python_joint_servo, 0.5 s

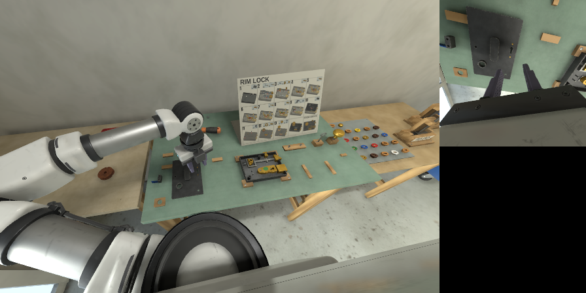R joints -75 105 82 139 74 84 -89, 552 15 88, 0 -1 -100, 41 -91 0, 42. Torso joints 612. Base. Head -10 50. Camera 246 -13 549, 63 -11 -77, -17 -99 0
arm.servo_j([-1.301, 1.826, 1.431, 2.419, 1.293, 1.466, -1.545])
arm.gripper.move(0.042)
torso.move(0.612)
base.move(0.000, 0.000, 0.000)
head.move(-0.173, 0.871)

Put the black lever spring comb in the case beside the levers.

arm.servo_j([-1.573, 1.842, 1.483, 2.320, 1.311, 1.447, -1.893])
torso.move(0.613)
head.move(-0.174, 0.871)
